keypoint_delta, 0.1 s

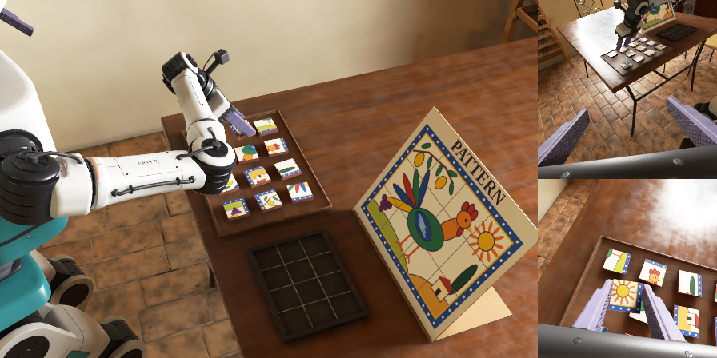R -58 992 1139, 50 83 27, 48 0 -88, 49. L -597 829 1229, 82 55 -14, -18 2 -98, 128. Camera 1066, 0 72 69, 100 0 0

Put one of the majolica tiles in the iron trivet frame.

R532488435483500505491500531 L500500499501500501500499501
